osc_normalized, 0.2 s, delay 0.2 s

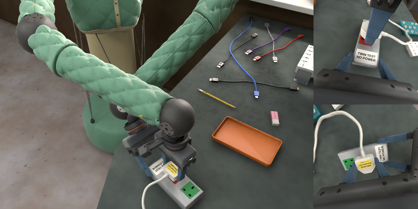R 996 128 72, 0 -1 -100, -87 -49 0, 49. L 942 94 26, 62 36 -70, 50 -86 0, 69. Camera 1445 14 769, -71 11 -69, 18 98 -3

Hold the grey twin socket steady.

[0.002, 0.000, -0.022, 0.005, -0.001, -0.002, 0.29, 0.000, 0.000, 0.000, 0.000, 0.000, 0.000, -0.08]
